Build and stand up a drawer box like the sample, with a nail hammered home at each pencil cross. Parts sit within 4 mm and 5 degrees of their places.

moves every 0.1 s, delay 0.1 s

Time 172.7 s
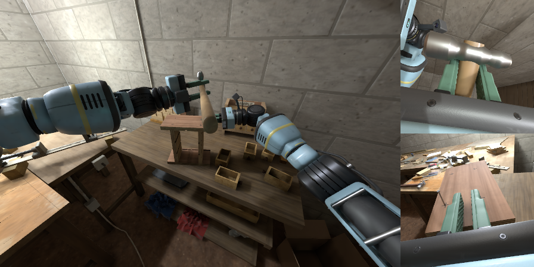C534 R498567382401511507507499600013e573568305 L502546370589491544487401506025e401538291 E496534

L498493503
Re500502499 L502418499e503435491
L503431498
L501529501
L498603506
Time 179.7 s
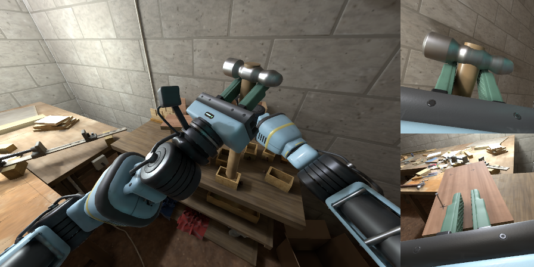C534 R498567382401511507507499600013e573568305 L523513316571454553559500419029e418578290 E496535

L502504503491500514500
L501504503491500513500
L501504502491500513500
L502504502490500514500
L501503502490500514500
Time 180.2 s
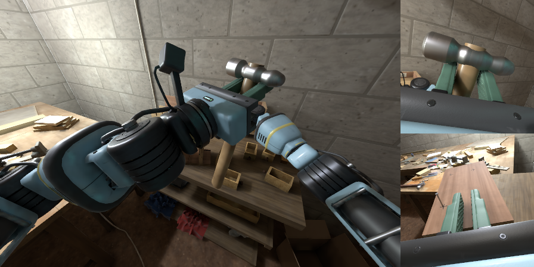C534 R498567382401511507507499600013e573568305 L524515317579480558559500420029e409554294 E496535

L501504502490500513500
L500503502493500510500
hold
hold
hold
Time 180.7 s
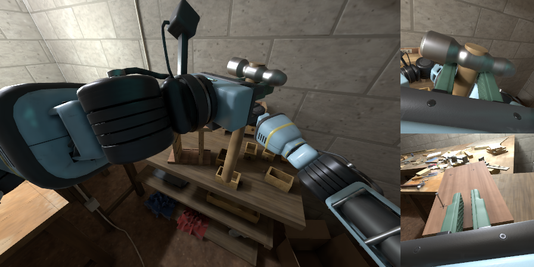C534 R498567382401511507507499600013e573568305 L524517317580500559559500420029e407542293 E496535

L500500502500500500471
hold
hold
hold
hold
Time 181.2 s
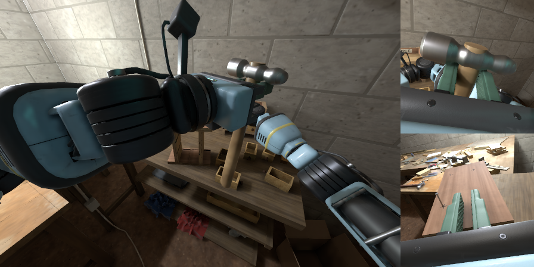C534 R498567382401511507507499600013e573568305 L524517317580500560560500420025e407542293 E496535

hold
L498501506497500498500
L497503511493501496500
L495505517489501494500
L494507520487501493500
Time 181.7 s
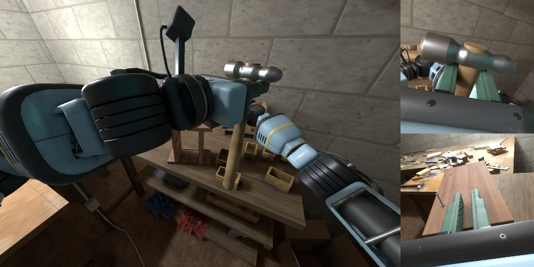C534 R498567382401511508507499600013e573568305 L522518320581501559559489420025e406544293 E496535

L493508522485501492500
L492507523484501491500e497518499
L492507524484501491500e498516499
L492508523484501491500e496512498
L492508523484501491500
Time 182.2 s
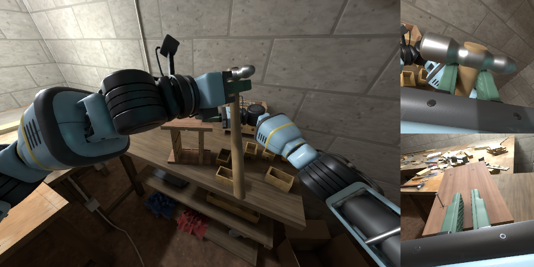C534 R498567382401511508507499600013e573568304 L518522332583505556553457427025e404552292 E496535

L492508523484501491500
L493508523484501491500
L493507523484501491500
L493507523484501491500
L492508523484501491500
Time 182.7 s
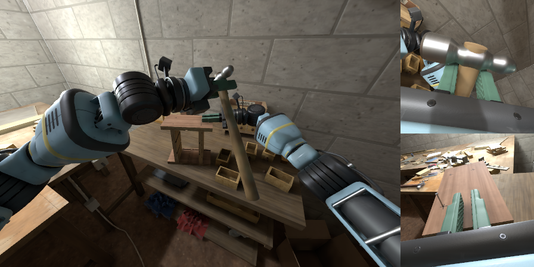C534 R498567382401511508507499600013e573568304 L514526343585507553541429443025e403556291 E496535

L492508523484501491500
L492507523484501491500
L493507523484501491500
L493508523484501491500
L492508523484501491500
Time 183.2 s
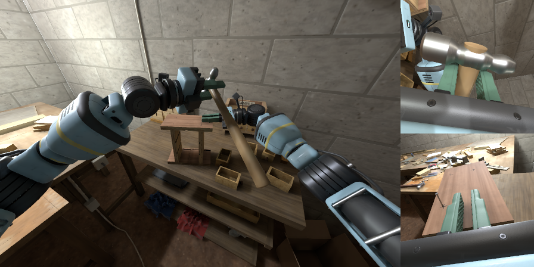C534 R498567382401511508507499600013e573568305 L510531355587507549526409468025e403559291 E496535

L492507523484501491500
L492507523484502491500
L493508523484502491500
L493507523484501491500
L493508521485500492500
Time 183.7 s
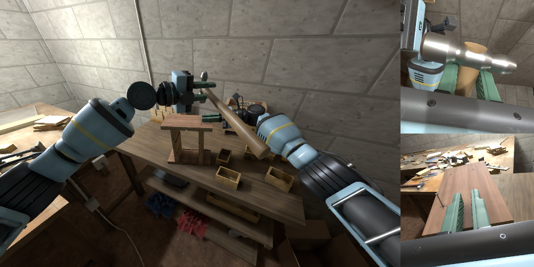C534 R498567382401511508507499600013e573568304 L506535366589506544509400496025e408563292 E496535

L494513518488500493500
L496518514491501495500
L498519509495500497500
L500516503
L500510501
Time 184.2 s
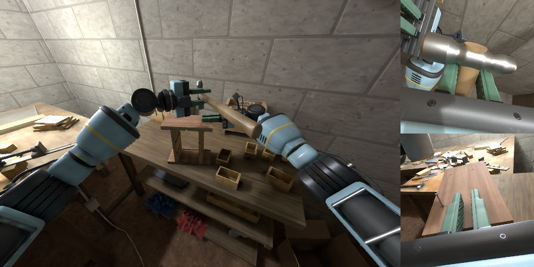C534 R498567382401511508507499600013e573568304 L504543372590505543501400509025e412569292 E496535

hold
hold
L500501502
hold
L500495501
L502464500499501500500e501473507
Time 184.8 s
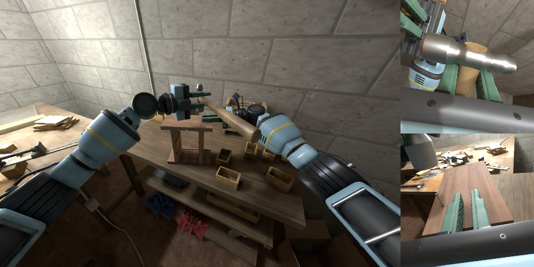C534 R498567382401511508507499600013e573568304 L504542372590505543501400510025e412570291 E496535

L504447498499501501500
L503511499
L500598502e498561483
L498562505e498538490
L499442502e501463510
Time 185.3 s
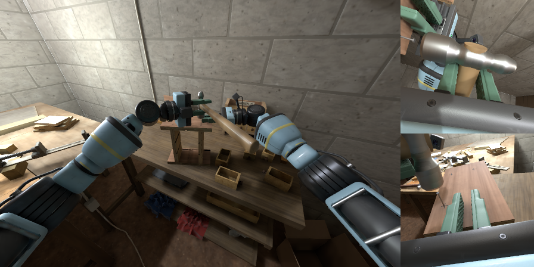C534 R498567382401511507507499600013e574568304 L505553371590505543501400509025e412575290 E496535

L501425500e500449514
L502522499e498512496
L499594504e499558484
L498517505e500511497
L500414501e502445515
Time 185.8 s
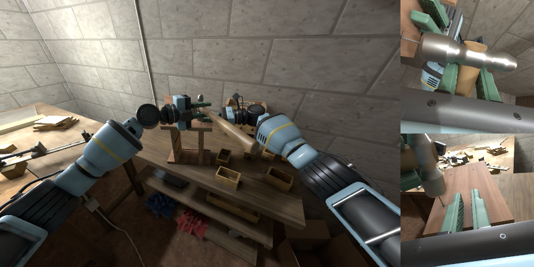C534 R498567382401511508507499600013e574568304 L505550371590505543501400510025e412573290 E496535

L502455499e499470508
L501571500e499543487
L498578505e499549487
L498467503e500480505
L502417500e501444515
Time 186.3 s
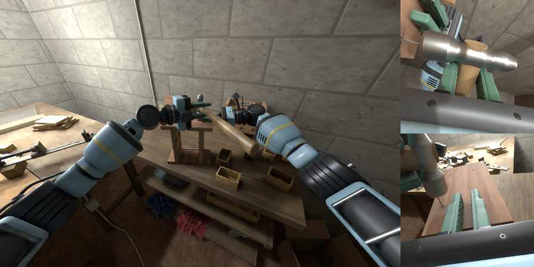C534 R498567382401511507507499600013e574568304 L505545371590505543501401510025e412570291 E496535

L502496498e499496500
L500594503e499557484
L497543506e499527493
L499425502e502452513
L501439500e500459511
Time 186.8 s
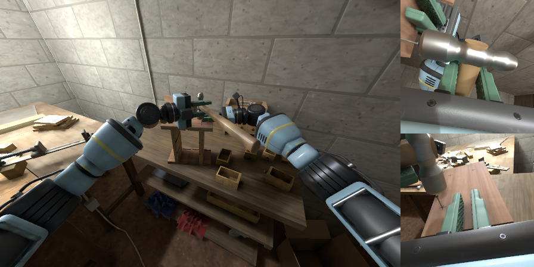C534 R498567382401511508507499600013e574568304 L505539371590505543501400510025e412566292 E496535

L502548499e499528492
L499597505e499560484
L498524504e500516495
L501468500e498476507
L501470500
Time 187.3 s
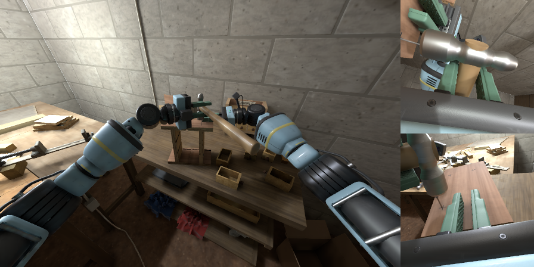C534 R498567382401511508507499600013e573568304 L505547371590505543501400510025e411571291 E496535

L501494501
hold
hold
L501463499500500497500
L502443497500499495500
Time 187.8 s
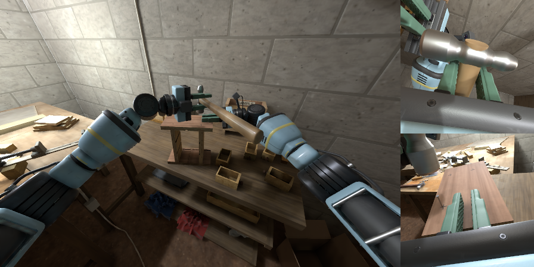C534 R498567382401511507507499600013e574568304 L505540371590505543500401510025e412568292 E496535

L501506498e497508497
L500598502e499561481
L498561504e500538489
L500444501e500464511
L501426501e497448515
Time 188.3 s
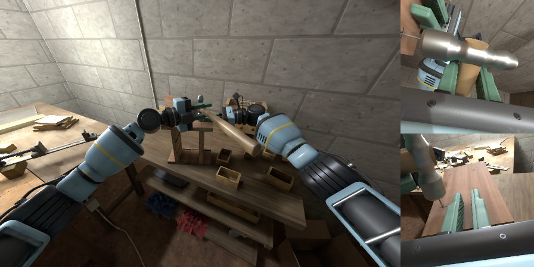C534 R498567382401511508507499600013e574568304 L505543370590501543497401510025e412571291 E496535

L502521499e500511496
L499594504e502559482
L498519505e500513496
L500415501e499444516
L501453499e497468509
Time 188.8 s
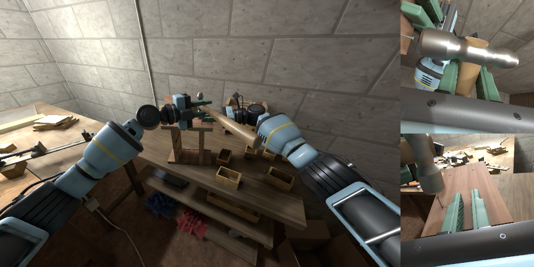C534 R498567382401511508507499600013e574568304 L505537370590501543497401509025e412567292 E496535

L501565500e501540487
L499586505e502554485
L499476503e500485505
L501416501e498443517
L501480499e498486503
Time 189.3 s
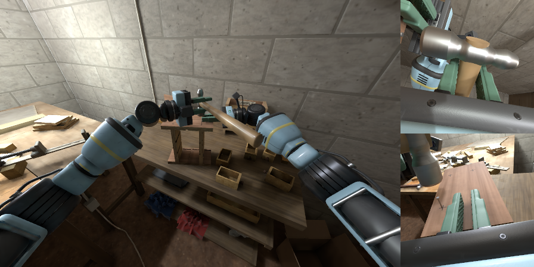C534 R498567382401511508507499600013e573568304 L505534370590501543497400509025e411565292 E496535

L500591502e502556483
L498562505e501540488
L499446502e499466510
L501421501e497445516
L502509499e499504498
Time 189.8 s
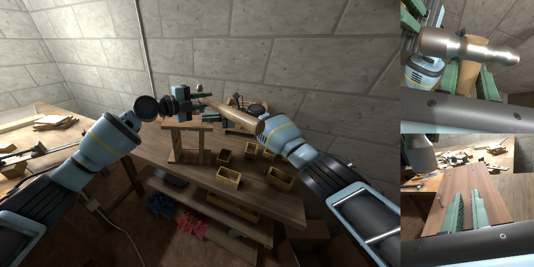C534 R498567382401511508507499600013e573568304 L505534370590502543497400509024e411565293 E496535

L500597504e503561482
L498540505e501526492
L500426501e498452514
L501431500499500500500e497453513
L501534499e499520493
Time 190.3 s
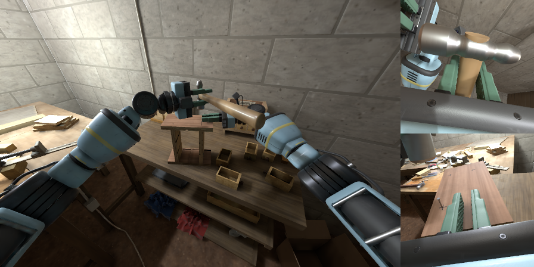C534 R498567382401511508507499600013e573568305 L505534370590502543498400509024e411564293 E496535

L499598505e503562482
L498518504e500512497
L500417501e498444516
L501446500e498463510
L502557500e501535489
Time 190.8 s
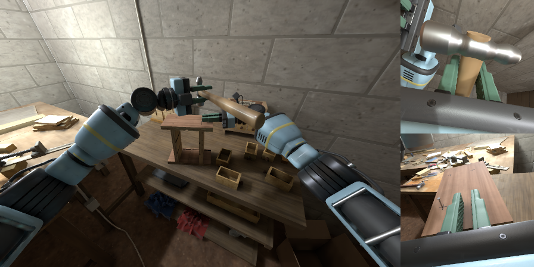C534 R498568383401511508507499600013e573568305 L505534370590502543498400509024e410565293 E496535

L499592505e503558483
L498492503e500496502
L500413501e498440518
L501464499e498475507
L501575501e502546486
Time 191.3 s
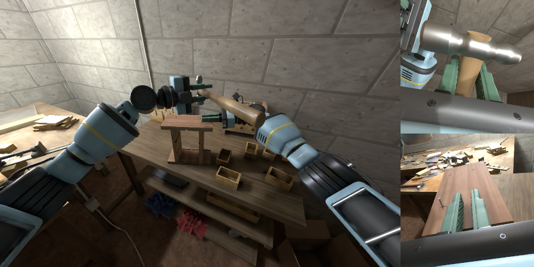C534 R498568383401511508507499600013e573568305 L505543370590503543499400509024e410566293 E496534

L499579505e502550486
L499469503e499481506
L501415501e497441517
L502485499e498489502
L500591503e503557482
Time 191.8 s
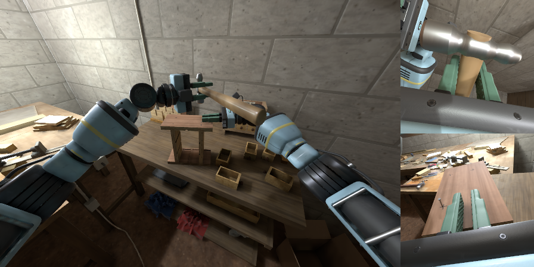C534 R498567383401511508507499600013e573568305 L505538370590503543499400509024e410567293 E496535

L497561505e502540488
L499445502e498465510
L501421501e496445516
L502509499e499504498
L500596503e503561482
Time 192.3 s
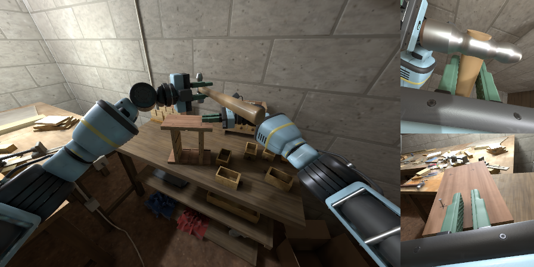C534 R498567383401511508507499600013e573568305 L505541370590503543499400509024e410569292 E496535

L498539504e501526493
L499428502e498454514
L501431501
L502536499
L499598504e504562481
